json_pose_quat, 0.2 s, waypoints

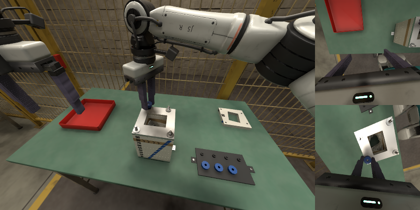R 468 44 207, 1 0 -100, -80 60 0, 29. L 373 300 266, 0 0 -100, -1 -100 0, 128. Base. Head 1 41. Camera 155 2 473, 76 1 -65, 2 -100 0
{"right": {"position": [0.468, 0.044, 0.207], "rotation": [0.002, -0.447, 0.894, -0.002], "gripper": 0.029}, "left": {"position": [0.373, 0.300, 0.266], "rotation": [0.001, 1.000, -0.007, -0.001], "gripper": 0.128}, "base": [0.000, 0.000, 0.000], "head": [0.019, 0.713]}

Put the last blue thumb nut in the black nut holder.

{"right": {"position": [0.467, 0.044, 0.209], "rotation": [-0.002, -0.613, 0.790, 0.001], "gripper": 0.015}}
